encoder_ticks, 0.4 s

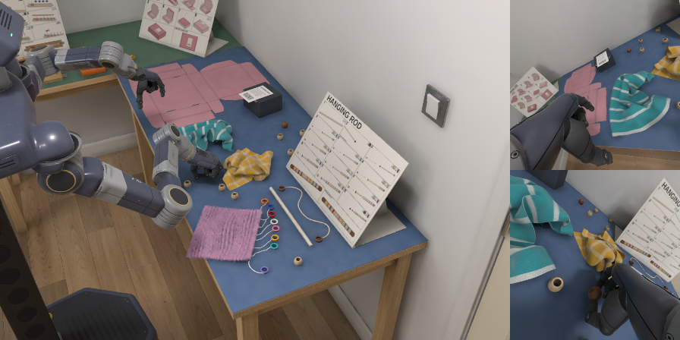R joints 16 53 -82 81 16 -83 80, 551 -43 789, 1 0 -100, 96 -29 1, 8, tips 18 30 106, 18 63 107, 6 43 66, -10 40 59, -22 40 54. L joints 55 81 -78 111 51 -90 65, 503 230 979, 0 0 -100, -97 -26 0, 58, tips 15 3 124, 16 -96 125, 6 -44 74, -10 -40 66, -21 -39 60. Torso joints 542. Base. Camera -78 -1304 1953, 42 65 -63, 83 -56 -2
2233,2654,1116,2965,2225,1099,2963,8,18,30,106,18,63,107,6,43,66,-10,40,59,-22,40,54,2670,2970,1164,3310,2633,1024,2791,58,15,3,124,16,-96,125,6,-44,74,-10,-40,66,-21,-39,60,542,0,0,2048

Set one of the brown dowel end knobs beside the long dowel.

2347,2721,1147,3090,2328,1078,2808,7,18,30,105,18,60,106,6,44,67,-10,41,59,-21,40,53,2667,2971,1165,3310,2634,1022,2791,31,16,-15,107,16,-75,107,6,-44,74,-10,-40,66,-22,-39,60,541,0,0,2048
